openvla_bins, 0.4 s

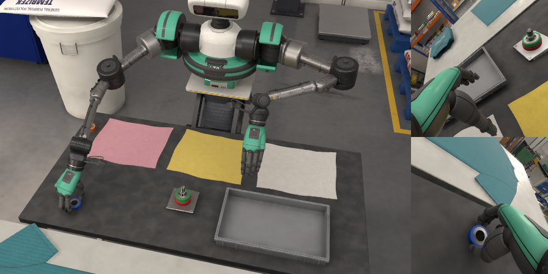R -468 239 1493, -1 74 67, -47 59 -66, 40, tips 15 20 124, 24 74 125, 6 76 125, -10 40 63, -21 40 57. L 150 84 1488, -1 75 67, 24 -65 73, 96, tips 15 12 123, 21 -106 124, 4 -106 125, -13 -107 122, -28 -104 102. Base. Camera 1193, 1 -74 -67

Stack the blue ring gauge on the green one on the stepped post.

141 106 110 129 124 127 67 129 129 128 128 127 128 128 126 128 128 128 125 128 129 126 128 128 128 128 128 128 255 128 128 128 128 128 128 128 128 128 128 128 128 128 128 128 128 128 128
